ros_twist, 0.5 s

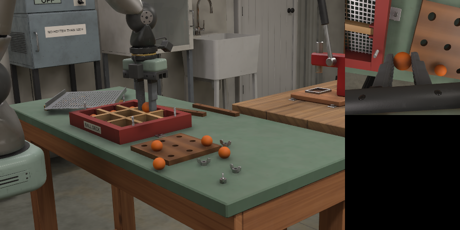R 401 -122 98, 0 -1 -100, 27 -96 1, 26. Base. Camera -276 -1129 369, 58 78 -24, 79 -61 -5

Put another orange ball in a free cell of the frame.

twist: {linear: {x: -0.020, y: 0.243, z: -0.011}, angular: {x: 0.00, y: 0.00, z: 0.00}}
gripper: {position: 0.016}
cmd_vel: {linear: {x: 0.000, y: 0.000}, angular: {z: 0.000}}
